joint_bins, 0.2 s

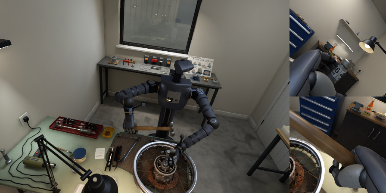R joints 83 49 -57 83 76 -73 35, 660 -260 356, 4 33 -94, 100 2 5, 0, tips 35 64 102, 20 40 65, 6 39 64, -10 37 59, -23 37 54. L joints 79 20 -116 77 -57 -52 -133, 691 -35 235, 39 -92 6, -88 -39 -27, 68, tips 16 -5 125, 21 -88 126, 4 -88 125, -12 -89 122, -27 -87 110. Torso joints 672. Base. Camera 1421 -164 1157, -84 -7 -54, -15 98 11

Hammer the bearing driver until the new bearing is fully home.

128 128 128 128 128 128 128 0 128 128 128 128 128 128 128 128 128 128 128 128 128 128 128 137 141 128 149 157 147 116 149 128 120 128 128 133 128 128 132 128 128 130 128 128 130 128 128 128 128 128
